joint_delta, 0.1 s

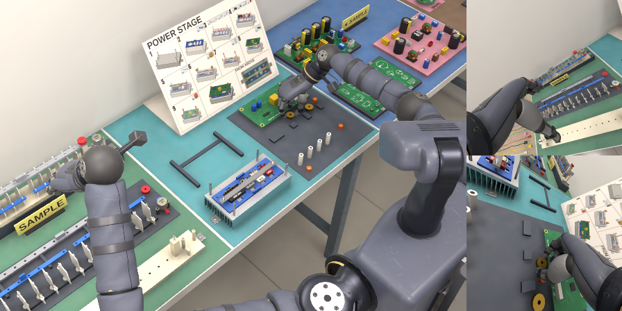R joints 68 37 -61 43 101 -71 -68, 673 -322 16, 0 -1 -100, 46 89 -1, 12, tips 15 28 125, 15 65 126, 7 43 74, -10 40 66, -22 39 60. L joints 98 67 -59 94 74 -97 30, 540 420 353, 0 0 -100, -99 -17 0, 96, tips 15 12 123, 21 -106 124, 4 -106 125, -13 -107 122, -28 -104 102. Torso joints 628. Base. Camera -208 688 1333, 49 -44 -75, -65 -76 1

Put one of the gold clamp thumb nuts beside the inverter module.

R500500500499500500500488t500501499i500497499m500501500r500500500l500500500 B500500500
